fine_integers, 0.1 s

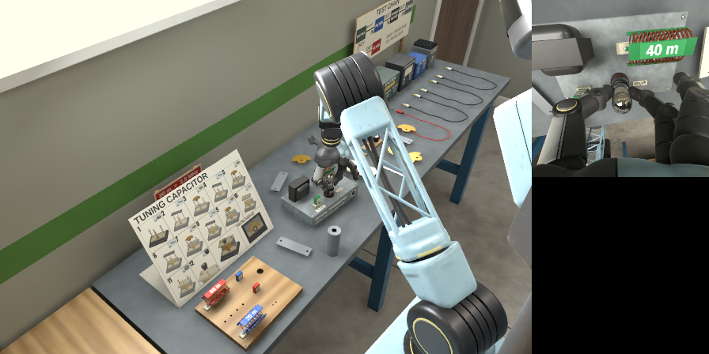R 663 -379 107, -1 -5 -100, -14 -99 5, 21, tips 0 -23 175, 30 94 176, 0 21 177, -30 95 176. Base. Camera -56 589 1095, 57 -53 -63, -70 -72 -3
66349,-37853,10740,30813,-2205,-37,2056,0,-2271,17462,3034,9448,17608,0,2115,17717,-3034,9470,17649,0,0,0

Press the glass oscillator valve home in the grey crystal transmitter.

66331,-37989,10727,30826,-2204,-38,282,0,-2173,17463,3034,9455,17601,0,2013,17717,-3034,9433,17665,12,0,3
